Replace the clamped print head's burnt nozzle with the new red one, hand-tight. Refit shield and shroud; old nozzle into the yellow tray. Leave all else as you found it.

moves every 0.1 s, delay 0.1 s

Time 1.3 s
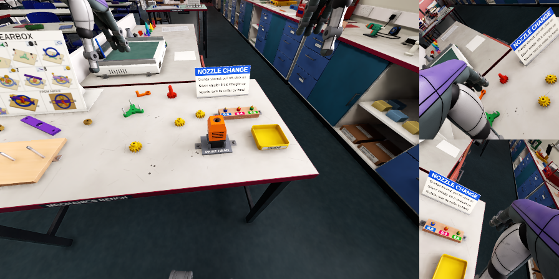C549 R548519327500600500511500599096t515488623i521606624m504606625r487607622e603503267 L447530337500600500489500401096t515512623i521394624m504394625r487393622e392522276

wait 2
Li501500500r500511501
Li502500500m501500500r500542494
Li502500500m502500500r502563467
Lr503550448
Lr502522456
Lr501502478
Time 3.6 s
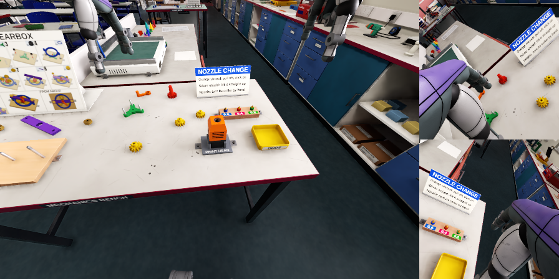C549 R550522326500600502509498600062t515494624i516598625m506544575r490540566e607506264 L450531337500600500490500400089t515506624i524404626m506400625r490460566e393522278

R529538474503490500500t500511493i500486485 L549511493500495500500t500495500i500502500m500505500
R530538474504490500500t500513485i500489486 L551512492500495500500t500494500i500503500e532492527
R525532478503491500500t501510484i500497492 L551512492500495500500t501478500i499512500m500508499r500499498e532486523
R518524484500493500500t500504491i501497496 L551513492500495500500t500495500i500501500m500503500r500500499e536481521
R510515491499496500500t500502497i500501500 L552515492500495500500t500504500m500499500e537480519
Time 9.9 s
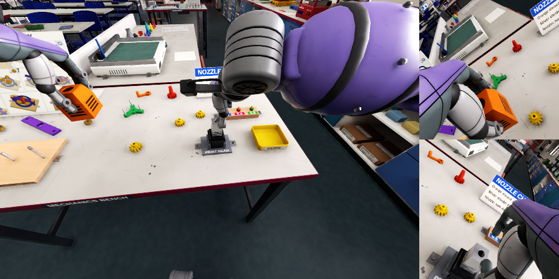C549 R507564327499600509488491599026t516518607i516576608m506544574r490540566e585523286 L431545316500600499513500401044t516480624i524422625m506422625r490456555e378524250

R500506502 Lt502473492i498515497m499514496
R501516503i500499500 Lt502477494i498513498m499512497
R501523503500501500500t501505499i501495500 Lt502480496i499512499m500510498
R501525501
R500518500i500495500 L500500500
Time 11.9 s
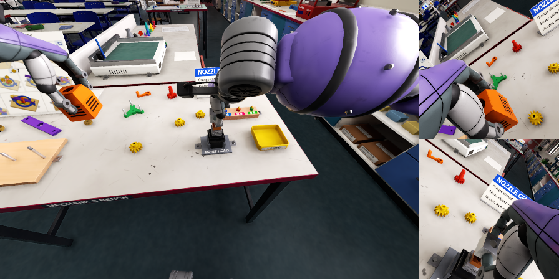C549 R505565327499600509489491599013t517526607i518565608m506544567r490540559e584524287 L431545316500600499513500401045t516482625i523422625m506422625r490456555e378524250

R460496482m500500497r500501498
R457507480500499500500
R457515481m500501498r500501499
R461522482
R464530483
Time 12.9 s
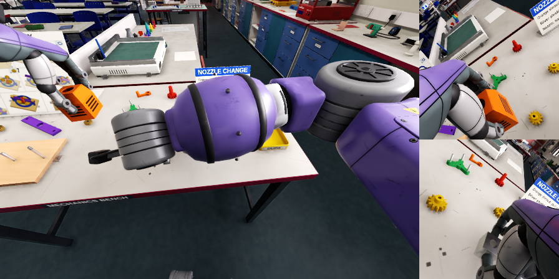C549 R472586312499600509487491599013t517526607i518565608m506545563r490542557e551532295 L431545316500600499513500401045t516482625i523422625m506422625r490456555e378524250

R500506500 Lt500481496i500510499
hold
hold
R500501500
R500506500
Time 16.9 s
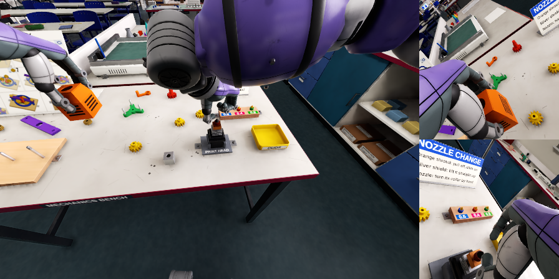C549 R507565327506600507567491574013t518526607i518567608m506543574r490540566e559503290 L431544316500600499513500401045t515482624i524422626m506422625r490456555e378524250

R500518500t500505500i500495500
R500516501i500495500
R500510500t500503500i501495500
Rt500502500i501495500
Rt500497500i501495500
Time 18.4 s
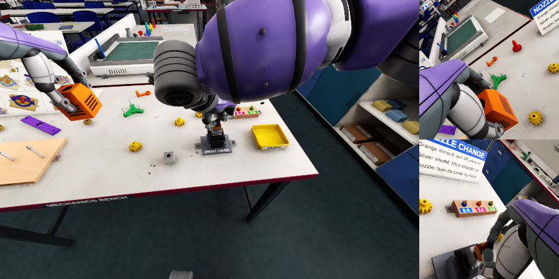C549 R507572327506600506567491574003t518533606i520558608m506543568r490540560e559507292 L431544316500600499513500401045t516482624i523422625m507422625r490456555e378524250

Rt501518489i503481487m500500497r500501498
R500502500500497500500t503523485i505477483m500501498r500501498
R500502500500485500500t503523485m500501498
R501502501500471500500t503524484i506476482r500501499
R500502502500464500500m500501499r500501499
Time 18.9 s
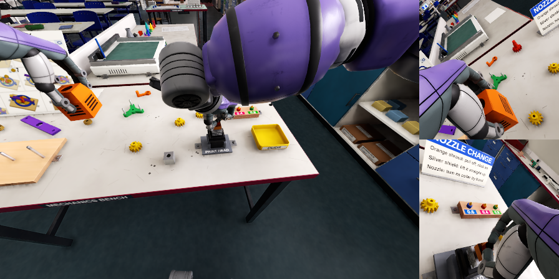C549 R507572327505600507555491583003t519533606i518558608m506544564r490542557e561506291 L431544316500600500513500401045t516482624i523422625m507422625r490456555e378524250

R499502502500463500500
R499503502500461500500
R499503502500461500500
R499503501499462500500e534505485
R499503501500462500500
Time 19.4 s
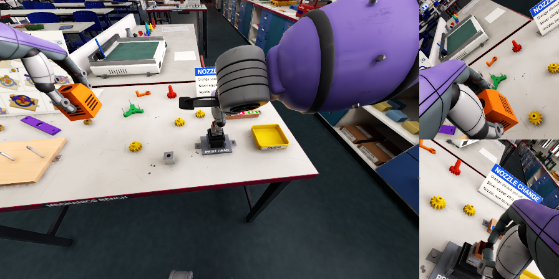C549 R507572328499600509489491599003t519533607i518558608m506545563r490543556e581507285 L431544316500600500513500401045t516482624i523422625m507422625r490456555e378524250

R499503501500462500500
R499503500500465500500
R499503500500478500500e508499494
hold
hold
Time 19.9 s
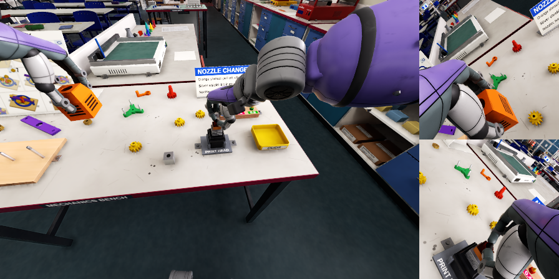C549 R507572328494600507439491579003t519533607i518558609m506545563r490543556e592508279 L431544316500600499513500401045t516482624i523422625m507422625r490456555e378524250

hold
R499502500t500519489i504480487
R499501500500502500500t500507497i502492497
R499500499500512500500t500499500i500501500
R500500499500525499500
R500500499500538499500t501498500i499502500
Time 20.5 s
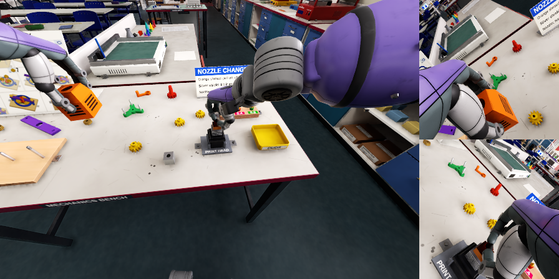C549 R507572328495600507450491586004t518533607i519559609m506545563r490543556e592508279 L431544316500600499513500401045t516482624i523422625m507422625r490456555e378524250

R500499499500548500500t501497500i499502500e461492519
R499499499500553500500t500494500i499506499m500499502r500499502
R500499499500555499500t499497500m500499505r500499505
R500500499500555499500t499500499i500503499m500498507r500497506
R499500499500555499500m500499507r500498506e446502513 Lt500481496i500510499m499509498
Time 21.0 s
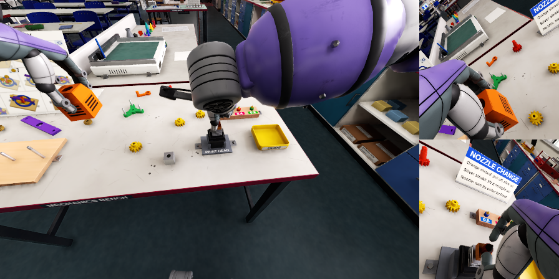C549 R507572328502600507538492592012t518527607i517565608m506544567r490542559e572505288 L431544316499600499513500401045t516482624i523422625m507422625r490456555e378524250

R499500498500553499500m500500506r500499505e448501508
R499499498500553499500 L500500500501500499500
R498500499500553499500r500500502
R498502499500552499500t500502500i500497500m500500501e463513502 L500500500500500500500
R499502500500543499500t499504500i500495500e469503498
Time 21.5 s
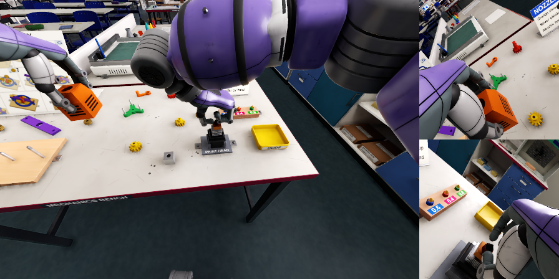C549 R507572327508600501598492517010t518529606i518565608m506544574r490540566e546509293 L431544316500600500513500401045t515482624i524422625m506422625r490456555e378524249

R499501500500532500500t500504500e476498497
R500500500500518500500t500503500i501495500
Rt500502500i501495500
Rt500498500i500499499
Rt501502498i501497497m500500498r500500499
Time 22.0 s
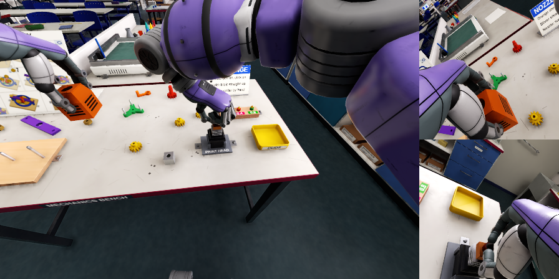C549 R507572327509600498597491477003t517532606i518559608m506543574r490540566e536510292 L431544316500600500513500401045t515482624i524422625m506422625r490456555e378524249

R500501500500498500500t501507497i501494496m500500497r500500497
R500501500500487500500t501507497m500500497e509500501
R501501500500474500500i501493498m500500497r500500497e518502503
R502501501500460500500t500507497i501492497m500500497r500500497e530505504
R501501501500450500500t500508497m500500497e534490499 Lt502481496
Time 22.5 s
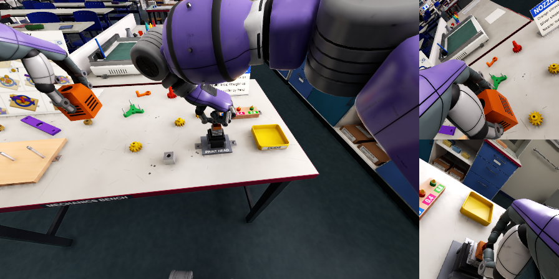C549 R507572327509600500599491505003t518533606i518559607m506543570r490540562e540510293 L431544316500600500513500401045t515482624i524422625m506422625r490456555e378524249

R501501501500446500500t500509496i501491496m500500497r500500497e535475493
R501502501499444500500
R501502502499444500500i502491496m500500497r500501497e549493492
R501502502500445500500
R501502502500446500500
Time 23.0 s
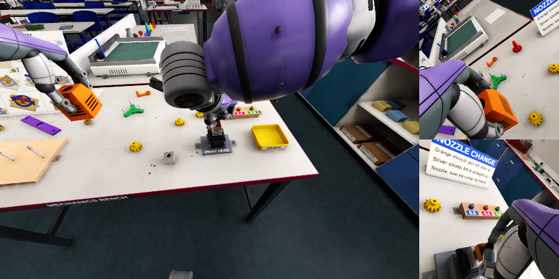C549 R507572328504600508549491587003t517533606i518559608m506544566r490541558e561503290 L431544316500600500513500401045t515482624i524422625m506422625r490456555e378524250

R500502502499445500500m500501498r500501499
R500502502499445500500e552508479
R500502501499447500500t501507497i500493497
R500502501500454501500t500502499i500498499m500499501
R500502501500469501500t500499500i501500500r500499501e515503491
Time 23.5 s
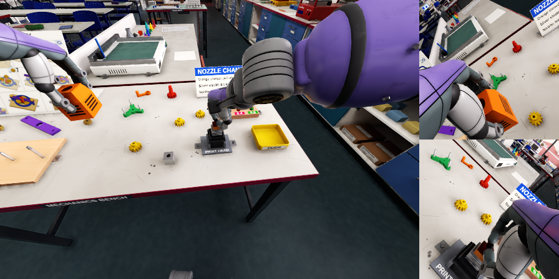C549 R507572328497600507452492587003t517533606i518559608m506544563r490542557e588506280 L431544316500600500513500401045t515482624i524422625m506422625r490456555e378524249

R500502501500495500500t500498500i501501500
R500501500499520500500t500497500i500502500
R500500500499539500500t500497500i500503500
R501499500500551500500i499504500e463491518
R500498500501556500500i499504500m500500501
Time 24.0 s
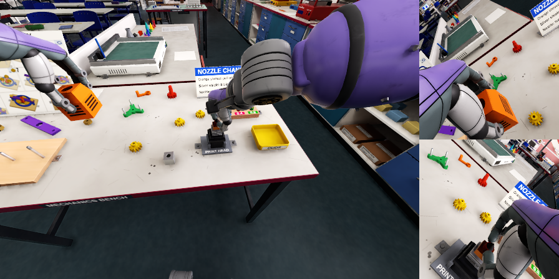C549 R507572328498600507473492596007t517530606i519562608m506543564r490541558e588506281 L431544316500600500513500401045t515482624i524422625m506422625r490456555e378524249

R500499500501556500500i499502500m500500505r500499504
R500500499500556499500m500500506r500499506e441498518
R499500499500557499500m500500506r500499506
R499500498500557499500m500500505r500500504e446507511
R499500498500555499500r500500503
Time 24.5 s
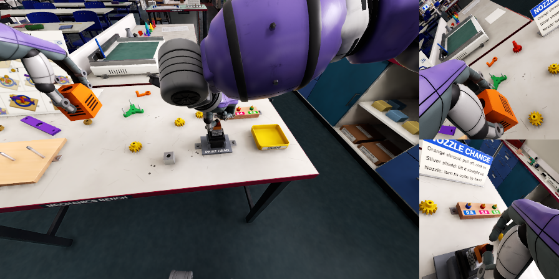C549 R507572328505600506569492572009t517529606i518565608m506543571r490540564e560504290 L431544316500600500513500401045t515482624i524422625m506422625r490456555e378524250

R498500499500555500500
R498501499499553500500t500503500i500498500e463515503
R499502499499544499500t500505500i500495500e468506499
R499502500500533499500e476501497
R500500500501517500500i500495500
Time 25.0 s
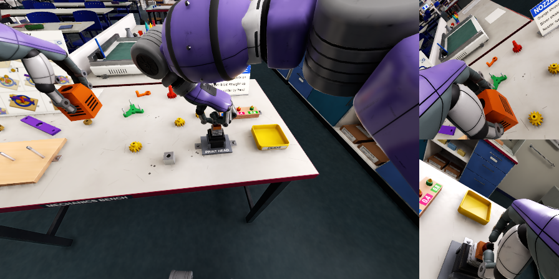C549 R507572327509600498599491487005t517532606i518562608m506543574r490540566e539510292 L431544316500600500513500401045t515482624i524422625m506422625r490456555e378524249

R500500501t501497500i501495500
Rt501500499i501498499
Rt501505497i501495497m500500497r500500497
R500501500500498500500t501509496i501493495
R501501500499488500500t501507497m500500497r500500497e508500501
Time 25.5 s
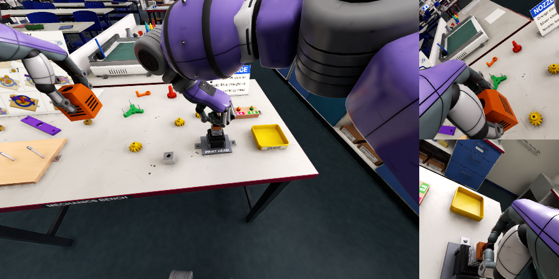C549 R507572327509600499597491478003t518533606i518559608m507543572r490540564e536510292 L431544316500600500513500401045t515482624i524422625m506422625r490456555e378524249

R501501500499474500500t501509496i502491495m500500497r500500497e518503503
R501501500500460500500m500500497r500500497e528504504
R501500501500450500500m500500497r500500497e534490499
R502501502500445500500m500500497r500501497e536478494
R502501502500445500500
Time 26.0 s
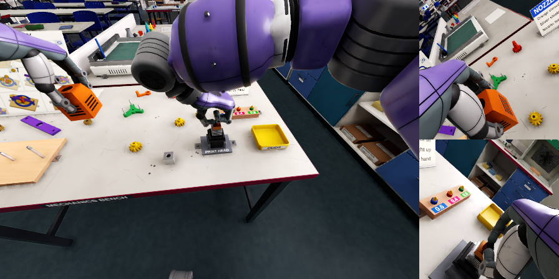C549 R507572327508600504591491542002t518533606i519559608m507543567r490540560e547509293 L431544316500600500513500401045t515482624i524422625m506422625r490456555e378524249

R501501502500444500500i501490495m500500497r500501498
R501501502499444500500
R501501502499445500500
R500501502500444500500m500501499r500501499
R500501502500445500500
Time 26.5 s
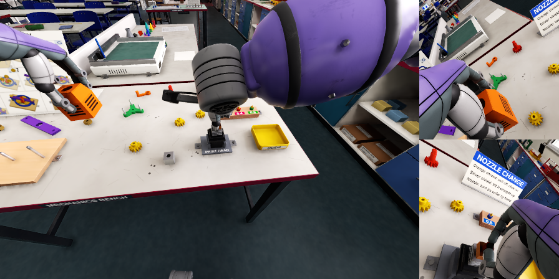C549 R507572328501600508510492599002t518533606i518559608m507543564r490541557e572503287 L431544316500600500513500401045t515482624i524422625m506422625r490456555e378524249

R500502502500446500500t500506497i501493496
R500501501500455501500t500502499i500497499
R500501501500469501500t500499500i500501500m500499501r500499501e514502491
R500501501500495500500t500498500i500501500
R500500500499520500500t500497501i500502500
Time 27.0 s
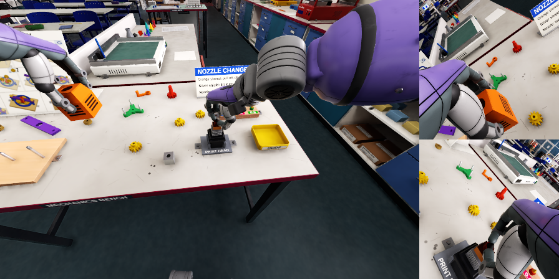C549 R507572328495600507438491578004t518533606i518560608m507544564r490541557e592507278 L431544316500600500513500401045t515482624i524422625m506422625r490456555e378524249

R500499499499539500500t500497501i500503500
R500499500500550500500t500497500i500503500e463491518
R500498500501555500500t500499499i499502500
R500499499501556499500i500502500m500500504r500499504
R500500499500557499500i500501500m500500506r500499506e441497518
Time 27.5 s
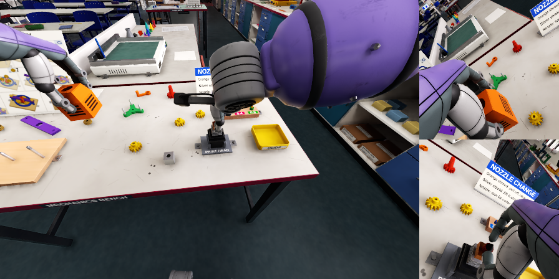C549 R507571328500600508513492599009t518529606i518563608m507543564r490541558e578504285 L431544316500600500513500401045t515482624i524422625m506422625r490456555e378524250

R499500499500556499500i500501500m500500506r500499506
R499499498500556499500m500500506r500500504e447505510
R498500498500555499500t500500501r500500503
R498500499500555499500e459523508
R498502499499554499500t499502500i500497500e462519504
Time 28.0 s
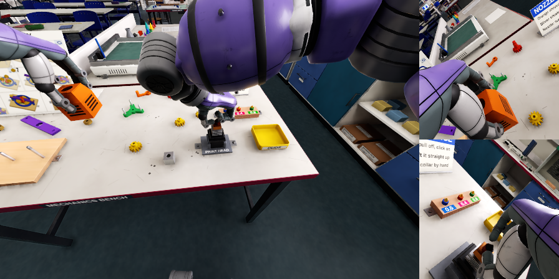C549 R507571327507600504592492538009t518529606i518565608m507543573r490540565e550506292 L431544316500600500513500401045t515482624i524422625m506422625r490456555e378524250

R500503499499545500500t500505500i501495500e468504499
R499501500500534500500t500505500e477498496
R499499500501518500500i500495500
R500500501t500498500i500499500
R501500501500501500500t500501498i500497498r500500499
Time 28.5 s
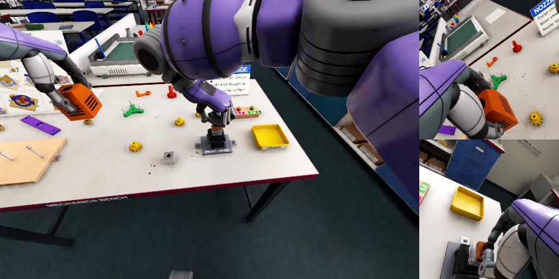C549 R507572327508600498597491478003t517533607i518560608m507543574r490540566e536510292 L431544316500600500513500401045t515482624i524422625m506422625r490456555e378524249

Rt501505496i501494496m500500497r500500497
Rt502509495i502492495
R500500500500497500500m500500497r500500497
R500501500500487500500t501509496i501491496m500500497r500500497e507499501
R501501500500474500500i501491496m500500497e518502503
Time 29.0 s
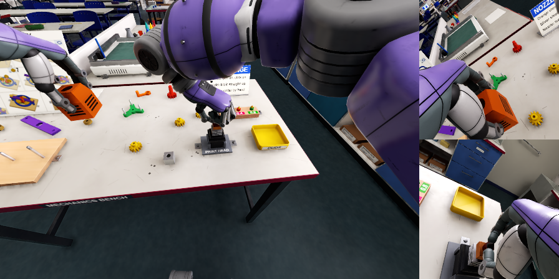C549 R507572327509600498598491481002t518533606i519559607m507543570r490540562e536510292 L431544316500600500513500401045t515482624i524422625m506422625r490456555e378524249

R502501500500461500500m500500497r500500497e529504504
R501501501500449500500m500500497r500501497e533492500
R501501501500446500500e534478494
R501501501499445500500m500500497r500501498
R501501502499444500500
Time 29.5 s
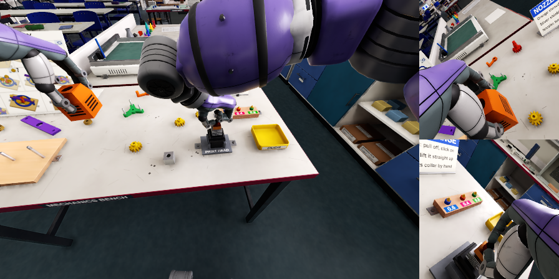C549 R507572327507600506580491560002t517533606i518559608m507543566r490541558e551506292 L431544316500600500513500401045t515482624i524422625m506422625r490456555e378524250

R501501502500445500500
R501501502500446500500m500501499r500501499
R500502502499446500500
R500502502499445500500
R500502502500446501500t501506497i501493497m500501499r500501499
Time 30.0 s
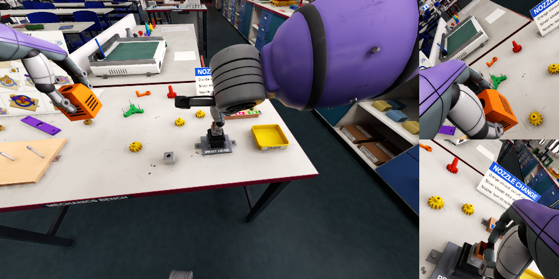C549 R507572328500600508489492599003t517533606i518559608m507544563r490542556e578503285 L431544316500600500513500401045t515482624i524422625m506422625r490456555e378524249

R500502501500455501500t500502499i500497499m500501500r499500500
R500501501500469501500t500499500i500501500m500499500r500499500
R500501501499494500500t500498500i500501500r500499501e502498498
R500500500499520500500t500497501i500502500
R500499500500539500500t500497501i500503500
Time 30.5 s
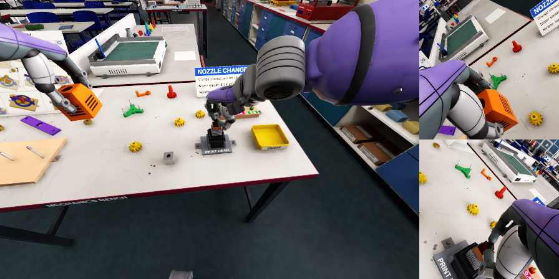C549 R507572328495600507443492582005t518532606i518560608m507543563r490542557e592506278 L431544316500600500513500401045t515482624i524422625m506422625r490456555e378524249

R500499500500551500500t500498500i500503500e463490518
R500499500500555500500i500503500m500500502r500500501
R500499499501556499500i499502500m500500506r500499505
R500499499500556499500m500501507r500499505
R499500499500556499500m500500506r500499506
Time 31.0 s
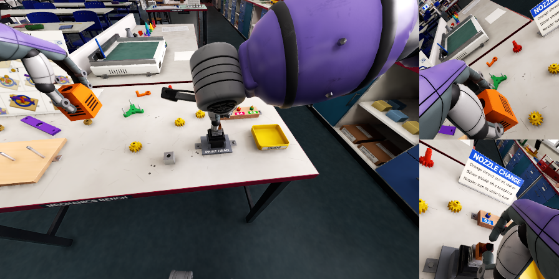C549 R507572328502600508533492594009t518529606i518564608m507543567r490541560e572503287 L431544316500600500513500401045t515482624i524422625m506422625r490456555e378524249

R499501498500557499500m499500505r500500504e445504510
R498500498500556499500r500500503
R498499499500556499500m500500502r500500502e461522507
R499501499499554500500t500503500i500497500m500500502e462519505
R500503500499544500500t500505500i501495500e468504499
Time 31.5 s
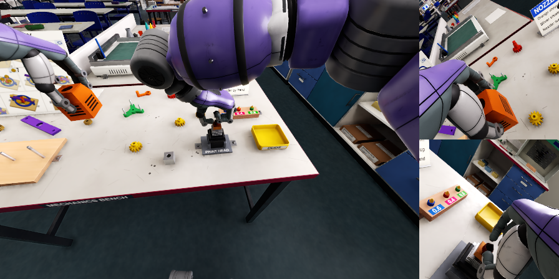C549 R507572327508600502598492519009t518529606i517565608m506543573r490540565e546509293 L431544316500600500513500401045t515482624i524422625m506422625r490456555e378524250

R499502500500534500500i501495500e474498497 Lt502481496i498511499m501509498
R499500500500518500500t500498500i501495500
R500500500i500499500
Rt500501499i500497498m500501499r500500499
Rt501506497i501494496m500500497r500500497
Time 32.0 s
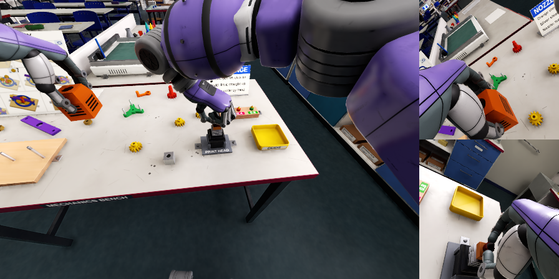C549 R507572327508600498597492477006t517530606i518560608m506543575r490540566e536510292 L431544316500600500513500401045t516482624i523422626m507422625r490456555e378524249

Rt501509496i501492495m500500497
R500500500500495500500m500500497r500500497
R501500500500484500500t501508497i502491496m500500497r500500497e511501502
R501500500500470500500m500500497e521504504
R501500501500457500500m500500497r500500497e531502503
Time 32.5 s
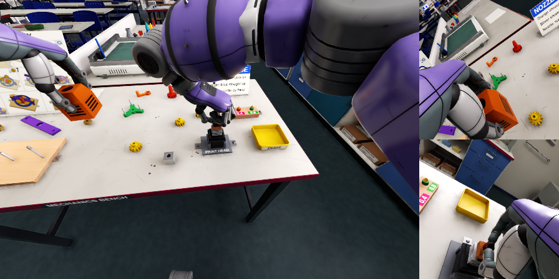C549 R507572327508600499599492494003t518533606i519559607m506543570r490540561e538510292 L431544316500600500513500401045t516482624i523422626m507422625r490456555e378524249

R501500501501449500500m500500497e533487498
R501501501501444500500m500500497r500501497e537477493
R501501502500444500500
R501501502499446500500t501508496m500500497r500501498e550494491
R501501502499446500500
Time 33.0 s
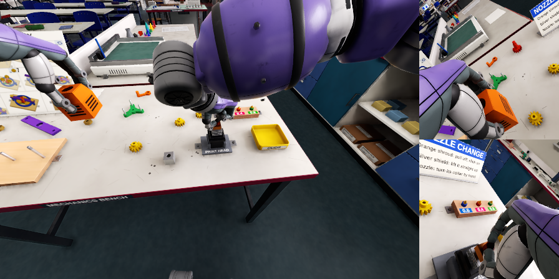C549 R507572328505600507560491579003t517533606i519559608m506543565r490541557e557504291 L431544316500600500513500401045t516482624i523422626m507422625r490456555e378524250

R500501502500445500500
R500501502500445500500m500501499r500502499
R500501502499446500500e548507479
R500501501500448500500t501505498i501494497r500501500
R499501501500459501500t500501500i500499500m500499500r500499501
